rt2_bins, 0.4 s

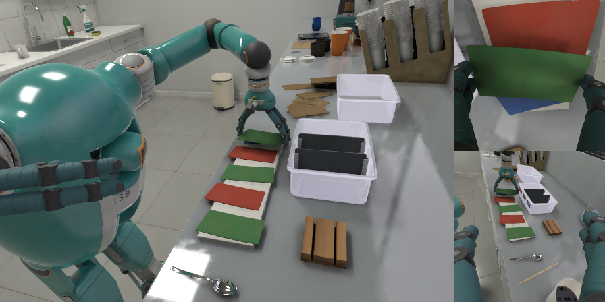R 309 -273 293, 40 87 -29, 91 -34 25, 126, tips 0 -75 146, 12 74 147, -12 74 147. L 415 293 52, 4 0 -100, -98 20 -4, 126, tips 0 73 145, 12 -76 145, -12 -75 146. Base. Camera 575 -499 482, -28 81 -51, 96 29 -8

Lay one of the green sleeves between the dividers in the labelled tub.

0 128 128 128 128 128 128 0 128 128 128 128 128 128 128 128 128 155 108 184 125 80 142 19 128 128 128 128 128 128 128 128 128 128 128 128
